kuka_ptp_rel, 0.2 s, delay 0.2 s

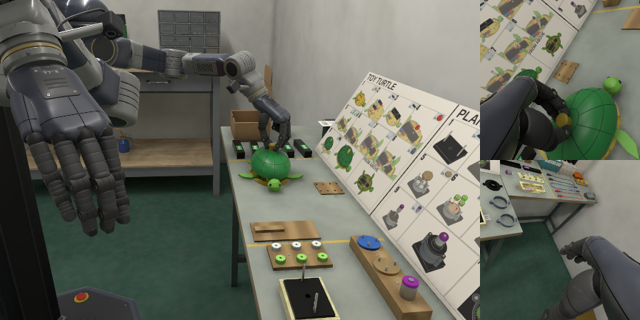R joints -31 81 55 105 -65 -97 -35, 494 -315 245, 0 0 -100, 89 -45 0, 96, tips 15 -12 123, 21 106 124, 4 106 125, -13 107 122, -28 104 102. L joints 69 77 -85 92 65 -60 20, 551 333 87, 0 0 -100, -100 10 0, 9, tips 16 -33 124, 24 -58 125, 5 -56 125, -10 -43 56, -22 -41 51. Torso joints 495. Camera 755 -599 436, -28 88 -38, 95 32 3

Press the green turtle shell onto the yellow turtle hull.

R: PTP_REL {A1 -0.02, A2 -0.02, A3 0.00, A4 -0.09, A5 -0.01, A6 0.04, A7 0.10}
L: PTP_REL {A1 0.10, A2 -0.07, A3 -0.03, A4 -0.01, A5 0.02, A6 0.03, A7 -0.11}
L: GRIP(0.0)
